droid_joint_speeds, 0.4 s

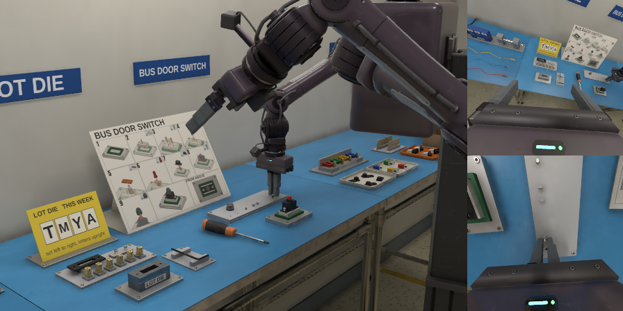R joints 77 49 -110 89 -59 -8 -127, 460 -276 933, 0 1 -100, 97 -24 0, 8. L joints 113 147 -67 132 -83 34 -99, 255 462 1328, 73 -23 -64, -16 -97 16, 110. Torso joints 919. Base. Camera -199 1287 1510, 44 -86 -26, -89 -46 0

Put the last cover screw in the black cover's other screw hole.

[0.08, 0.13, 0.06, 0.45, -0.17, -0.14, 0.28, 1.00, 0.00, 0.00, 0.00, 0.00, 0.00, 0.00, 0.00, 0.00, 0.000, 0.000, 0.000, 0.000]
